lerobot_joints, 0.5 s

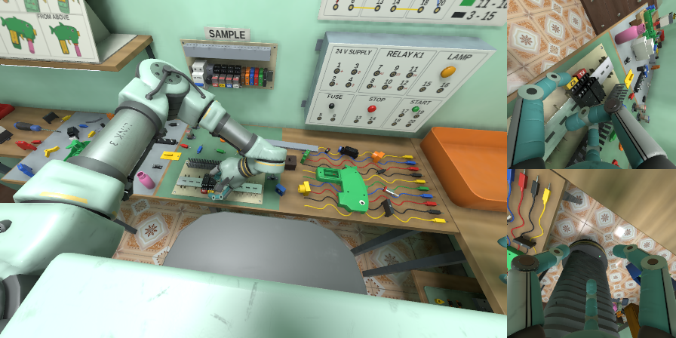R joints 100 112 -84 132 -130 129 -26, 199 -502 159, 0 0 -100, -100 0 0, 73, tips 0 -45 147, 38 22 147, -38 22 147. L joints 92 7 -123 108 -142 139 140, 385 184 41, 1 78 -62, -1 63 78, 63, tips 0 -27 106, 41 -19 148, -41 -19 148. Torso joints 321. Base. Head 7 55. Camera 96 6 545, 57 7 -82, 12 -99 0
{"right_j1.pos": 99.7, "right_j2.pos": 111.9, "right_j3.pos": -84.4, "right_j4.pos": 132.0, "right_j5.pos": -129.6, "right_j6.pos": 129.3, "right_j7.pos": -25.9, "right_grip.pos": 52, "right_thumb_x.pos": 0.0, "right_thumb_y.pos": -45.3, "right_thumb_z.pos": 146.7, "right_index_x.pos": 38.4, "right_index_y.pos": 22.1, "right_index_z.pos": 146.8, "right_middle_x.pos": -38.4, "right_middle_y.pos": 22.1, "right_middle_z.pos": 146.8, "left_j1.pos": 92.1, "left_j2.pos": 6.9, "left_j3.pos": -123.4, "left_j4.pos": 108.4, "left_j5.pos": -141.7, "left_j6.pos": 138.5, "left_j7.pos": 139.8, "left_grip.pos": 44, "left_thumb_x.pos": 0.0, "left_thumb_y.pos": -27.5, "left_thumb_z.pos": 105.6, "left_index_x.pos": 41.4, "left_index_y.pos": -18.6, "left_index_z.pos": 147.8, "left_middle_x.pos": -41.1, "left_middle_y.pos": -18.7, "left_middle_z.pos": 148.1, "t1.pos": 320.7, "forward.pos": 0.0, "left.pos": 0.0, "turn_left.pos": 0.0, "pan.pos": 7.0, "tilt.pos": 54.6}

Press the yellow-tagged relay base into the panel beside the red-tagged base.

{"right_j1.pos": 99.7, "right_j2.pos": 111.9, "right_j3.pos": -84.4, "right_j4.pos": 132.0, "right_j5.pos": -129.6, "right_j6.pos": 129.3, "right_j7.pos": -25.9, "right_grip.pos": 52, "right_thumb_x.pos": 0.0, "right_thumb_y.pos": -45.3, "right_thumb_z.pos": 146.8, "right_index_x.pos": 38.8, "right_index_y.pos": 22.3, "right_index_z.pos": 146.9, "right_middle_x.pos": -38.8, "right_middle_y.pos": 22.2, "right_middle_z.pos": 146.9, "left_j1.pos": 92.0, "left_j2.pos": 6.9, "left_j3.pos": -123.4, "left_j4.pos": 108.3, "left_j5.pos": -141.7, "left_j6.pos": 138.5, "left_j7.pos": 139.7, "left_grip.pos": 67, "left_thumb_x.pos": 0.0, "left_thumb_y.pos": -27.4, "left_thumb_z.pos": 105.6, "left_index_x.pos": 61.9, "left_index_y.pos": -31.2, "left_index_z.pos": 146.0, "left_middle_x.pos": -61.5, "left_middle_y.pos": -30.3, "left_middle_z.pos": 146.7, "t1.pos": 320.7, "forward.pos": 0.0, "left.pos": -0.1, "turn_left.pos": 0.0, "pan.pos": 7.0, "tilt.pos": 54.6}
